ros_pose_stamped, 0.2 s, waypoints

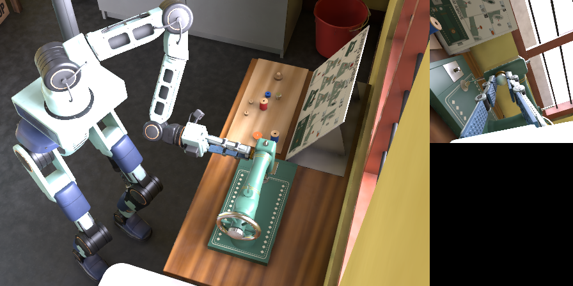R 514 234 140, 93 36 0, 5 -12 99, 24. Base. Camera 1134 -585 1547, -40 45 -80, 76 65 -2
pose: {position: {x: 0.5137, y: 0.2337, z: 0.1400}, orientation: {x: 0.437, y: 0.556, z: 0.609, w: 0.359}}
gripper: {position: 0.0238}
base: {forward: 0.0000, left: 0.0000, turn_left: 0.000}

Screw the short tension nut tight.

pose: {position: {x: 0.5137, y: 0.2330, z: 0.1400}, orientation: {x: 0.433, y: 0.559, z: 0.609, w: 0.361}}
gripper: {position: 0.0342}
base: {forward: -0.0003, left: 0.0002, turn_left: 0.000}
